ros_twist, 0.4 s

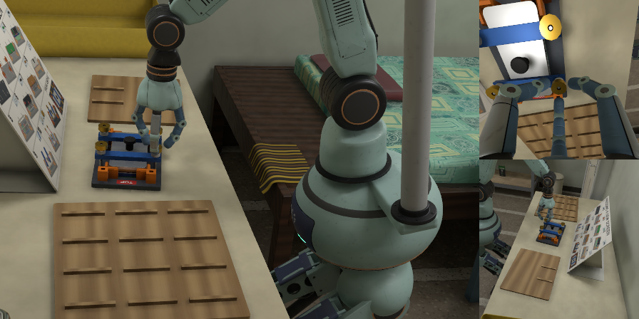R 364 -22 77, 0 0 -100, -71 71 -1, 32, tips 0 -24 147, 21 12 147, -21 12 146. Base. Camera 607 1414 837, -25 -85 -47, -97 23 11

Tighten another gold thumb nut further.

twist: {linear: {x: 0.001, y: 0.001, z: -0.019}, angular: {x: 0.00, y: 0.01, z: 1.01}}
gripper: {position: 0.032}
thumb: {thumb_x: 0.000, thumb_y: 0.000, thumb_z: 0.000}
index: {index_x: 0.000, index_y: 0.000, index_z: 0.000}
middle: {middle_x: 0.000, middle_y: 0.000, middle_z: 0.000}
cmd_vel: {linear: {x: 0.000, y: 0.000}, angular: {z: 0.000}}
